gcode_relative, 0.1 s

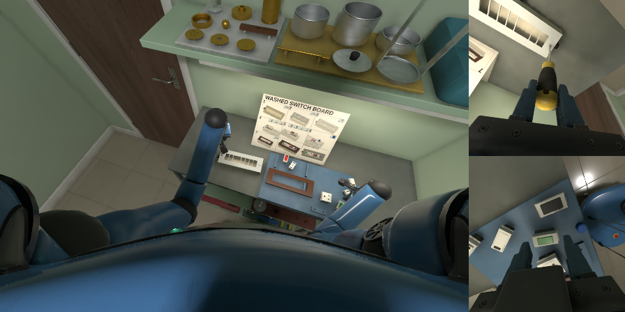R 293 -504 913, 0 0 -100, -82 57 0, 52. L 547 78 1072, 31 4 -95, -12 99 0, 32. Base. Camera 90 1 1752, 47 1 -88, 2 -100 0

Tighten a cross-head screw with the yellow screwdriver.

T2 G91 G1 X0.0 Y0.0 Z0.0 A0.0 B0.0 C0.0 S0.0
